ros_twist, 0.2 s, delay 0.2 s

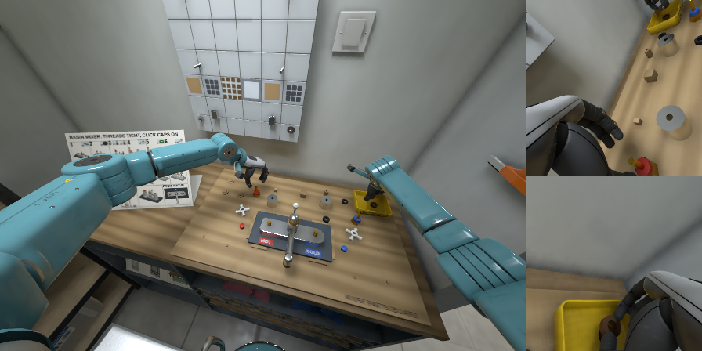R 677 -277 58, 0 1 -100, 71 -70 -1, 10, tips 17 29 107, 18 63 108, 6 45 63. L 621 168 93, 0 0 -100, -79 61 0, 42, tips 15 -18 124, 24 -75 125, 6 -75 125. Base. Camera 146 20 578, 72 18 -67, 24 -97 0

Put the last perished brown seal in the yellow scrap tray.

right_twist: {linear: {x: 0.000, y: -0.007, z: -0.056}, angular: {x: 0.00, y: 0.00, z: -0.02}}
right_gripper: {position: 0.007}
right_thumb: {thumb_x: 0.000, thumb_y: 0.000, thumb_z: 0.000}
right_index: {index_x: 0.000, index_y: 0.000, index_z: 0.000}
right_middle: {middle_x: 0.000, middle_y: 0.000, middle_z: 0.009}
left_twist: {linear: {x: 0.000, y: 0.000, z: 0.000}, angular: {x: 0.00, y: 0.00, z: 0.00}}
left_gripper: {position: 0.042}
left_thumb: {thumb_x: 0.000, thumb_y: 0.000, thumb_z: 0.000}
left_index: {index_x: 0.000, index_y: 0.000, index_z: 0.000}
left_middle: {middle_x: 0.000, middle_y: 0.000, middle_z: 0.000}
cmd_vel: {linear: {x: 0.000, y: 0.000}, angular: {z: 0.00}}
